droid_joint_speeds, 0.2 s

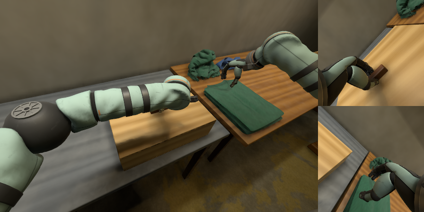R joints 40 87 -9 95 102 -84 42, 555 -463 214, 0 -1 -100, 100 0 0, 45, tips 13 10 105, 18 68 105, 3 69 106. L joints 104 5 -75 70 83 -110 132, 543 -160 130, 6 -1 -100, -99 -16 -5, 11, tips 13 -29 104, 17 -52 105, 4 -52 105. Torso joints 168. Base. Head -17 33. Camera 197 -29 524, 65 -24 -72, -29 -96 6

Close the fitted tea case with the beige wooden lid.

[0.01, -0.01, -0.01, -0.01, 0.00, 0.00, -0.01, 0.43, 0.000, 0.000, 0.000, 0.000, 0.000, 0.000, 0.000, 0.000, 0.000, -0.03, -0.03, -0.02, -0.04, -0.04, 0.04, -0.01, 1.00, -0.015, 0.100, 0.035, -0.004, -0.060, 0.020, 0.000, -0.030, 0.006, 0.000, 0.000, 0.000, 0.00, 0.00, 0.00]
